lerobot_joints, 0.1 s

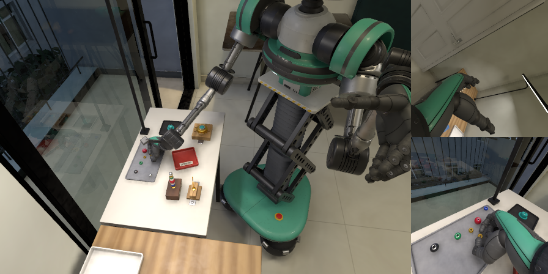R joints 34 6 -28 57 -24 -90 137, 565 -262 2, 40 -11 -91, -28 -96 -1, 4, tips 17 33 106, 18 61 108, 6 43 74, -10 40 66, -22 39 59. L joints 44 23 24 129 15 -94 105, 477 416 612, 95 -30 6, -30 -90 31, 96, tips 15 12 123, 21 -106 124, 4 -106 125, -13 -107 122, -28 -104 102. Torso joints 349. Camera 821 504 912, -41 -56 -72, -78 62 -4
{"right_j1.pos": 33.7, "right_j2.pos": 5.6, "right_j3.pos": -27.7, "right_j4.pos": 56.7, "right_j5.pos": -23.8, "right_j6.pos": -89.9, "right_j7.pos": 136.6, "right_grip.pos": 4, "right_thumb_x.pos": 17.4, "right_thumb_y.pos": 33.5, "right_thumb_z.pos": 106.3, "right_index_x.pos": 18.0, "right_index_y.pos": 60.9, "right_index_z.pos": 107.7, "right_middle_x.pos": 6.4, "right_middle_y.pos": 43.4, "right_middle_z.pos": 74.4, "right_ring_x.pos": -9.9, "right_ring_y.pos": 39.9, "right_ring_z.pos": 66.1, "right_little_x.pos": -21.7, "right_little_y.pos": 39.0, "right_little_z.pos": 59.2, "left_j1.pos": 43.8, "left_j2.pos": 22.8, "left_j3.pos": 24.0, "left_j4.pos": 129.5, "left_j5.pos": 14.6, "left_j6.pos": -94.3, "left_j7.pos": 105.2, "left_grip.pos": 100, "left_thumb_x.pos": 15.0, "left_thumb_y.pos": 12.0, "left_thumb_z.pos": 123.1, "left_index_x.pos": 21.1, "left_index_y.pos": -105.6, "left_index_z.pos": 124.2, "left_middle_x.pos": 4.0, "left_middle_y.pos": -106.2, "left_middle_z.pos": 125.3, "left_ring_x.pos": -12.6, "left_ring_y.pos": -106.9, "left_ring_z.pos": 121.5, "left_little_x.pos": -28.1, "left_little_y.pos": -104.4, "left_little_z.pos": 102.2, "t1.pos": 349.2}

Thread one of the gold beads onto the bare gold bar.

{"right_j1.pos": 33.7, "right_j2.pos": 5.7, "right_j3.pos": -27.7, "right_j4.pos": 56.7, "right_j5.pos": -23.8, "right_j6.pos": -89.9, "right_j7.pos": 136.6, "right_grip.pos": 1, "right_thumb_x.pos": 17.3, "right_thumb_y.pos": 34.1, "right_thumb_z.pos": 106.2, "right_index_x.pos": 18.5, "right_index_y.pos": 55.8, "right_index_z.pos": 107.8, "right_middle_x.pos": 6.3, "right_middle_y.pos": 43.4, "right_middle_z.pos": 74.0, "right_ring_x.pos": -9.9, "right_ring_y.pos": 39.9, "right_ring_z.pos": 66.2, "right_little_x.pos": -21.4, "right_little_y.pos": 39.0, "right_little_z.pos": 58.8, "left_j1.pos": 43.8, "left_j2.pos": 22.8, "left_j3.pos": 24.0, "left_j4.pos": 129.5, "left_j5.pos": 14.6, "left_j6.pos": -94.3, "left_j7.pos": 105.2, "left_grip.pos": 100, "left_thumb_x.pos": 15.0, "left_thumb_y.pos": 12.0, "left_thumb_z.pos": 123.1, "left_index_x.pos": 21.1, "left_index_y.pos": -105.6, "left_index_z.pos": 124.2, "left_middle_x.pos": 4.0, "left_middle_y.pos": -106.2, "left_middle_z.pos": 125.3, "left_ring_x.pos": -12.6, "left_ring_y.pos": -106.9, "left_ring_z.pos": 121.5, "left_little_x.pos": -28.2, "left_little_y.pos": -104.4, "left_little_z.pos": 102.2, "t1.pos": 349.2}
